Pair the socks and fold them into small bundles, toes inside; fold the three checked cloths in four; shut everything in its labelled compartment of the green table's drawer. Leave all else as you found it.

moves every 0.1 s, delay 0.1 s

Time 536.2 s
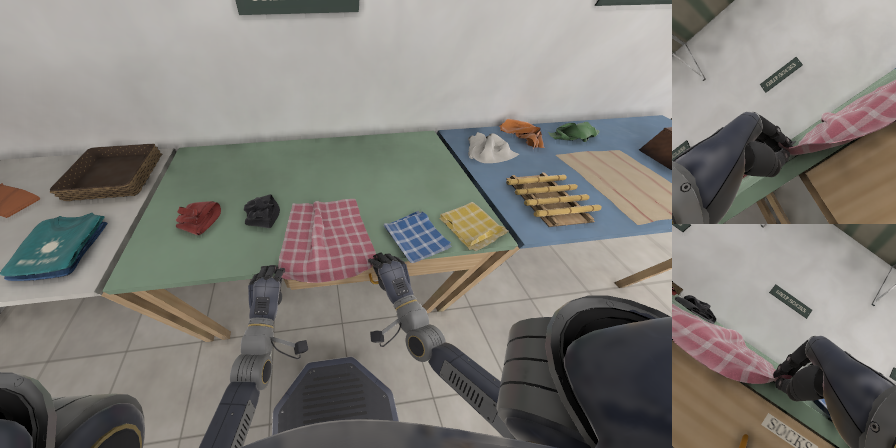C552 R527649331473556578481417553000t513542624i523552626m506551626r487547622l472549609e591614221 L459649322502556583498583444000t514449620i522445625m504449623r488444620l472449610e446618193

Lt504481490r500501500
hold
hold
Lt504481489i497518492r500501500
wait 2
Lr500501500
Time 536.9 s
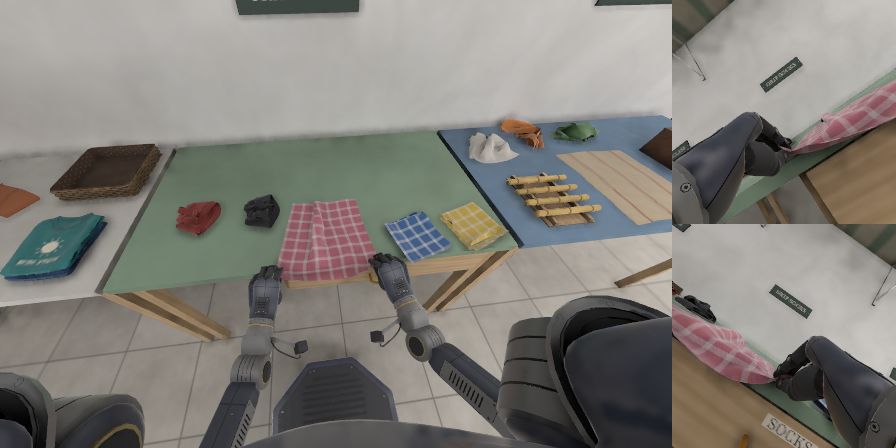C552 R527649331473556578481417553000t513542624i523552626m506551626r487547622l472549609e591614221 L459649322502556583498583444000t513448620i518443626m504449624r488445620l472449610e446618193

hold
hold
Lr500501500
hold
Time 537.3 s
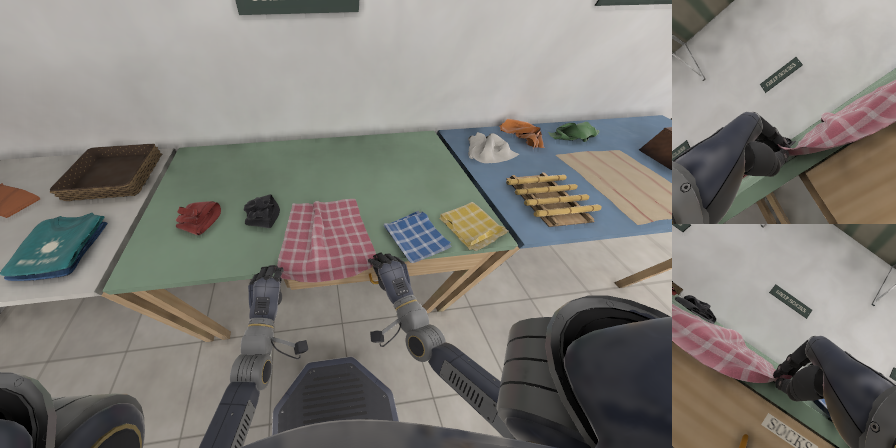C552 R527649331473556578481417553000t513542624i523552626m506551626r487547622l472549609e591614221 L459649321502556583498583444000t513448620i518443626m504449624r488446620l472449610e446618193

hold
Lr500501500
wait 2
Lr500501500
hold
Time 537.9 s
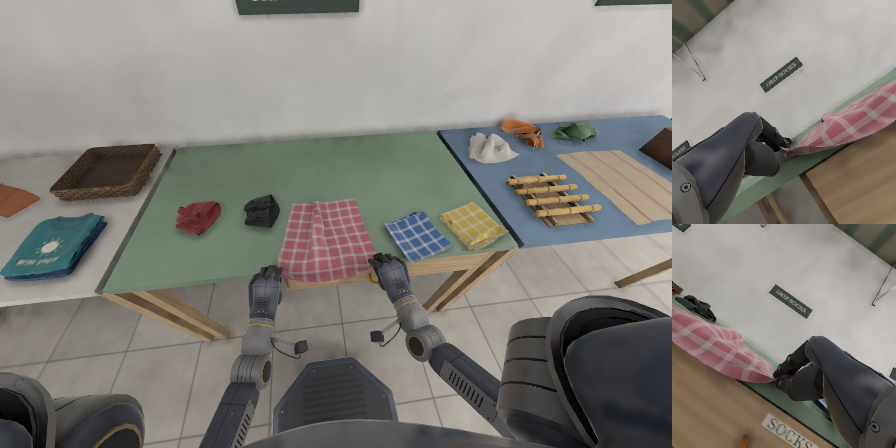C552 R527649331473556578481417553000t513542624i523552626m506551626r487547622l472549609e591614221 L459649322502556583498583444000t513448620i518443626m504449624r488447620l472449610e446618193

hold
Lr500501500
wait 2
Lr500501500
hold
Lr500501500
Lr500501500
hold
